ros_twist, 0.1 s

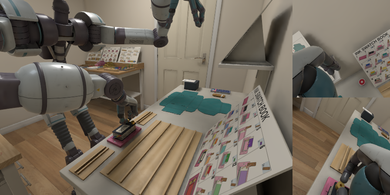R 494 9 50, 0 0 -100, 1 100 0, 3, tips 24 41 133, 27 73 135, 9 56 87. L 660 240 496, 0 0 -100, -100 0 0, 119, tips 22 14 152, 30 -130 154, 6 -130 154. Base. Camera 906 -455 412, -51 78 -36, 84 54 -2

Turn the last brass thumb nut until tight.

right_twist: {linear: {x: 0.000, y: 0.000, z: 0.000}, angular: {x: 0.00, y: 0.00, z: 0.00}}
right_gripper: {position: 0.009}
right_thumb: {thumb_x: -0.019, thumb_y: -0.003, thumb_z: 0.002}
right_index: {index_x: 0.013, index_y: 0.001, index_z: 0.000}
right_middle: {middle_x: 0.000, middle_y: 0.000, middle_z: 0.000}
left_twist: {linear: {x: 0.000, y: 0.000, z: 0.000}, angular: {x: 0.00, y: 0.00, z: 0.00}}
left_gripper: {position: 0.119}
left_thumb: {thumb_x: 0.000, thumb_y: 0.000, thumb_z: 0.000}
left_index: {index_x: 0.000, index_y: 0.000, index_z: 0.000}
left_middle: {middle_x: 0.000, middle_y: 0.000, middle_z: 0.000}
cmd_vel: {linear: {x: 0.000, y: 0.000}, angular: {z: 0.00}}
